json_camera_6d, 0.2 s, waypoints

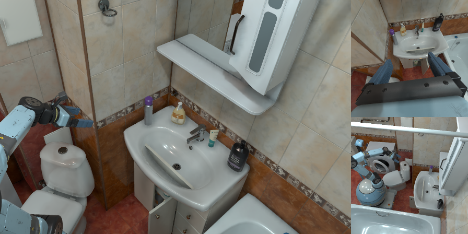R -374 1 1221, 59 8 81, 68 48 -55, 94. Camera 1780, 9 -72 -69
{"arm": {"position": [-0.374, 0.001, 1.221], "rotation": [0.436, -0.871, -0.225, 0.683, 0.483, -0.548], "gripper": 0.094}}

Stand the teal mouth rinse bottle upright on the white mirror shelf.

{"arm": {"position": [-0.351, 0.035, 1.261], "rotation": [0.513, -0.828, -0.228, 0.618, 0.540, -0.571], "gripper": 0.075}}
